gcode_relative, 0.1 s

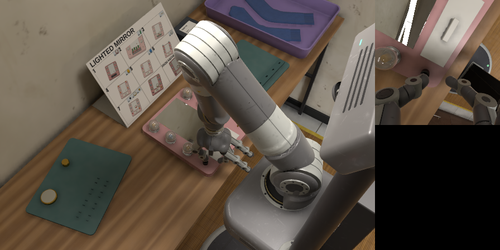R 344 -54 69, -3 -2 -100, -87 -49 3, 30, tips 0 -28 176, 30 125 157, 0 25 178, -30 124 157. Base. Camera -56 546 1270, 38 -44 -81, -76 -65 0

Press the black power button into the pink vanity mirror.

G91 G1 X-0.2 Y-0.2 Z-2.7 A0.0 B0.2 C0.0 S30.3
